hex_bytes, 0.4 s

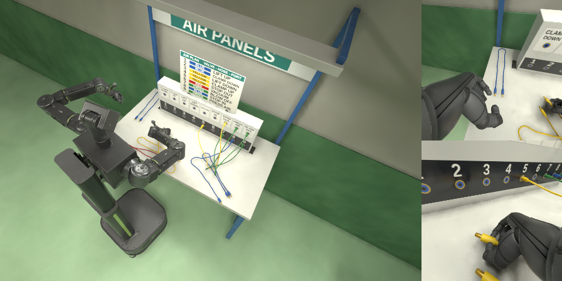R -210 1396 1057, -23 82 52, 96 10 26, 3, tips 14 27 90, 15 48 91, 6 37 56, -8 34 51, -18 34 45. L -484 1156 1104, 54 78 -31, 9 -42 -90, 13, tips 14 -21 90, 14 -57 91, 5 -37 62, -8 -33 55, -18 -32 50. Base. Camera 2212, 8 81 58, 99 -10 0

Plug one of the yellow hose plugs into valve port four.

87B7E5743800800800FFF7FF7F98087FB8098088018017E180180C7E47FE8067F4800800800800800800D62800800800800800800800800800800800800800800800800800800
